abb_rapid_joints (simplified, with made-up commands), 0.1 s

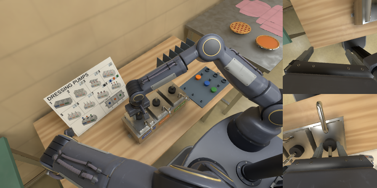R joints -22 73 33 70 -53 68 -103, 465 151 163, 0 0 -100, 14 99 0, 43. L joints 9 9 -25 101 -14 60 -47, 359 448 303, 0 0 -100, -35 -94 0, 110. Torso joints 588. Base. Camera 157 346 906, 45 -32 -83, -64 -76 -5
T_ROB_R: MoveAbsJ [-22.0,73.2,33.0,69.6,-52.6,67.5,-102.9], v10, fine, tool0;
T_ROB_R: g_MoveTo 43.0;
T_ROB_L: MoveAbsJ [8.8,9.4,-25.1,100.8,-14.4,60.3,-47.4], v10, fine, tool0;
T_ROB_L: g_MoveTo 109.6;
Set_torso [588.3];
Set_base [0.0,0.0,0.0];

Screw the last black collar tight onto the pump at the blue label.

T_ROB_R: MoveAbsJ [-24.6,71.9,27.9,69.4,-47.7,65.2,-76.0], v300, fine, tool0;
T_ROB_R: g_MoveTo 30.0;
Set_base [-0.1,0.1,0.0];
